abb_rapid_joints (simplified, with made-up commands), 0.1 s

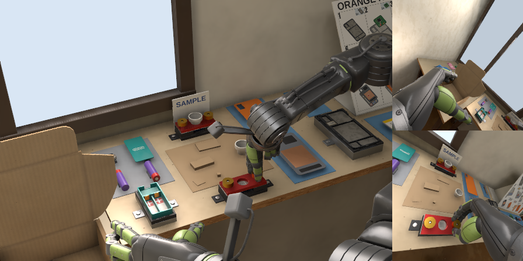R joints 100 10 -100 96 70 -103 128, 486 -25 43, 1 1 -100, 72 -70 0, 14, tips 11 30 123, 25 55 124, 5 62 126, -10 42 57, -22 42 51. L joints -18 54 94 142 89 -90 88, 276 406 289, 76 -53 -38, -60 -80 -9, 96, tips 15 12 123, 21 -106 124, 4 -106 125, -13 -107 122, -28 -104 102. Torso joints 273. Base. Camera -270 795 900, 63 -54 -56, -67 -74 -4
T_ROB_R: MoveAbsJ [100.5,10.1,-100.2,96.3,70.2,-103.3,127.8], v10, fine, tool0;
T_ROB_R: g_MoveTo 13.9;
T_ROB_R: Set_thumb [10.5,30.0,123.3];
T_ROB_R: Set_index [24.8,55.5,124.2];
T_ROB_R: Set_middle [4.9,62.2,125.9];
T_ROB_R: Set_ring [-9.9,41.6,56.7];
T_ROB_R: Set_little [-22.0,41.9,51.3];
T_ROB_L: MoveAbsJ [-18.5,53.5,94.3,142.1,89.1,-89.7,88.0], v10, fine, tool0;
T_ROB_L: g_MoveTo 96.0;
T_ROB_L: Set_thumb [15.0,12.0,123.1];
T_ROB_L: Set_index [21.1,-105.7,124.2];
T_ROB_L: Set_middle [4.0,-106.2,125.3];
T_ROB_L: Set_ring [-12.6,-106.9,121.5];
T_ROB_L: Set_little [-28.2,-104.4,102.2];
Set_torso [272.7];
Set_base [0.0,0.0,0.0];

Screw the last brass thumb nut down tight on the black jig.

T_ROB_R: MoveAbsJ [100.4,10.1,-100.1,96.2,70.6,-104.0,128.6], v20, fine, tool0;
T_ROB_R: g_MoveTo 0.0;
T_ROB_R: Set_thumb [18.8,50.0,116.4];
T_ROB_R: Set_index [22.4,49.2,121.4];
T_ROB_R: Set_middle [5.0,48.3,119.5];
T_ROB_R: Set_ring [-9.9,42.5,55.9];
T_ROB_R: Set_little [-21.7,41.9,51.2];
T_ROB_L: MoveAbsJ [-18.5,53.5,94.4,142.2,89.1,-89.8,88.0], v10, fine, tool0;
Set_base [-0.1,-0.1,0.0];
